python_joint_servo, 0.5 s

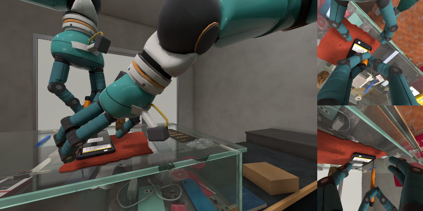R joints 115 59 -100 134 47 -47 -6, 429 -8 46, 56 46 -69, -63 77 0, 85, tips 0 -51 145, 12 51 147, -12 51 147. L joints 105 38 -65 85 -78 102 -163, 457 31 107, 0 1 -100, -59 81 1, 0, tips 0 3 144, 12 -7 145, -12 -5 145. Torso joints 484. Base. Head -22 0. Camera 191 -34 113, 92 -38 0, -38 -92 0
right.servo_j([2.000, 1.033, -1.740, 2.343, 0.824, -0.829, -0.098])
right.gripper.move(0.085)
right.move_thumb(0.000, -0.051, 0.145)
right.move_index(0.012, 0.051, 0.147)
right.move_middle(-0.012, 0.051, 0.147)
left.servo_j([1.833, 0.669, -1.143, 1.483, -1.368, 1.780, -2.842])
left.gripper.move(0.000)
left.move_thumb(0.000, 0.003, 0.144)
left.move_index(0.012, -0.007, 0.145)
left.move_middle(-0.012, -0.005, 0.145)
torso.move(0.484)
base.move(0.000, 0.000, 0.000)
head.move(-0.391, 0.001)

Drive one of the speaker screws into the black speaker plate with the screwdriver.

right.move_thumb(0.000, -0.052, 0.146)
left.servo_j([1.853, 0.672, -1.156, 1.477, -1.350, 1.779, -2.554])
left.move_thumb(0.000, 0.000, 0.142)
left.move_index(0.012, -0.003, 0.144)
left.move_middle(-0.012, -0.004, 0.144)
